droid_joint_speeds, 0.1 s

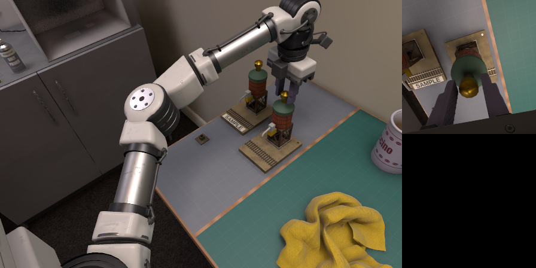R joints -51 102 77 66 -96 -106 169, 828 177 197, 0 0 -100, -12 -99 0, 33. Torso joints 687. Base. Camera 335 -157 699, 36 57 -74, 77 -63 -10

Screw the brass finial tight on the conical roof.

[-0.01, 0.07, 0.10, -0.01, -0.11, 0.07, -0.60, 0.65, -0.002, 0.000, 0.000, 0.00]
